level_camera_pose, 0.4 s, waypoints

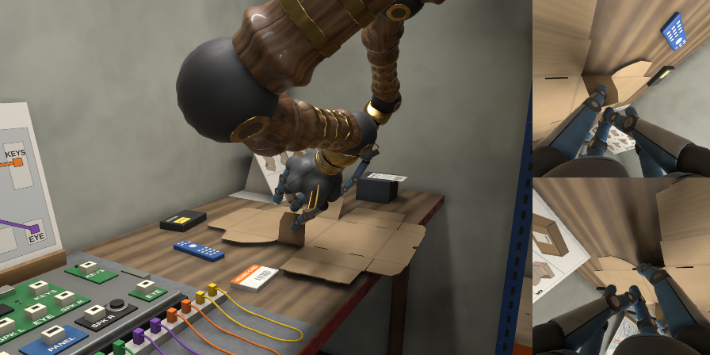R 183 302 1304, -56 83 -3, -7 -8 -99, 0, tips 0 29 159, 43 13 189, -1 38 190, -32 4 190. L 50 300 1012, -41 69 60, -78 7 -62, 0, tips 0 -25 163, 43 -10 191, -1 -36 191, -32 -4 189. Base. Camera 401, 0 22 98, 100 -1 0
R546575576444583497493492401000t500500500i500500500m500500500r500500500 L512575503459569560422507438000t500500500i500500500m500500500r500500500 B500500500

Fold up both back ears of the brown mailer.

R542574567447584491516499401000t500502499i499493499m500498500 L517574511466571561413500450000t500498498i501506499m500504499
